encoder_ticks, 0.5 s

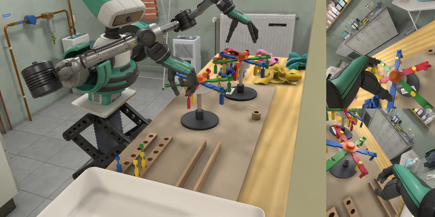R joints 150 74 -116 116 103 -67 13, 482 -239 223, 0 1 -100, 87 49 1, 21, tips 15 29 125, 24 65 126, 7 65 126, -10 40 66, -21 39 59. L joints 117 59 -76 100 75 -92 48, 562 274 266, 0 -1 -100, -98 -18 0, 96, tips 15 12 123, 21 -106 124, 4 -106 125, -13 -107 122, -28 -104 102. Torso joints 192. Base. Camera 851 -1135 640, -40 80 -44, 91 42 -7
3757,2891,729,3368,3225,1283,2200,21,15,29,125,24,65,126,7,65,126,-10,40,66,-21,39,59,3379,2722,1188,3183,2899,1001,2592,96,15,12,123,21,-106,124,4,-106,125,-13,-107,122,-28,-104,102,192,0,0,2048

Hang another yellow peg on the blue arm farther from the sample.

3755,3135,760,3446,3088,1163,2222,21,15,30,125,24,65,126,7,65,126,-10,40,66,-21,39,59,3379,2722,1187,3183,2898,1001,2592,96,15,12,123,21,-106,124,4,-106,125,-13,-107,122,-28,-104,102,192,0,0,2048
